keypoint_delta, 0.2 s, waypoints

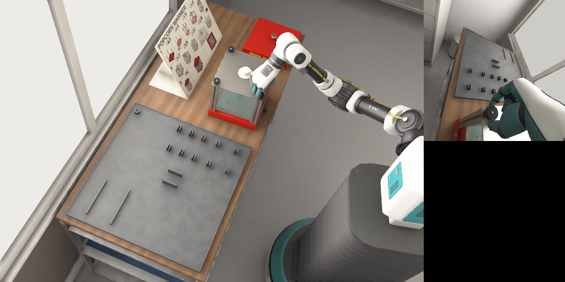R 296 1346 1024, 0 100 0, -76 0 -65, 10, tips 8 29 125, 21 63 125, 7 45 70, -10 42 62, -22 41 56. Base. Camera 1583, 7 86 51, 100 -8 0

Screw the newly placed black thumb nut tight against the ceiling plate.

R500500500493500494508500507t510510497i497491497m500500500r500500499l500500500 B500500500
